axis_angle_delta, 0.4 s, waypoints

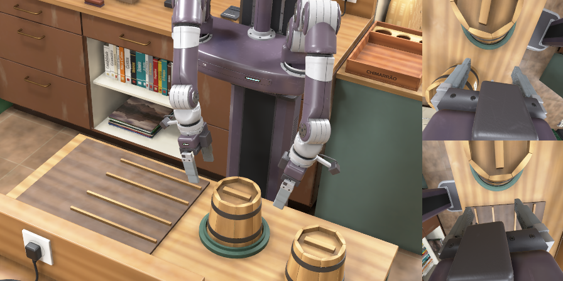R 472 73 974, -2 24 -97, 99 10 0, 94. L 449 315 972, 2 -24 -97, -100 -9 0, 94. Base. Camera 1797 761 2149, -72 -36 -59, -47 88 3

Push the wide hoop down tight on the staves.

right position: -0.9 -1.0 3.8; rotation: -1.00 -0.03 -0.04 3.3
left position: -1.1 0.9 3.8; rotation: 0.96 0.26 -0.15 3.0
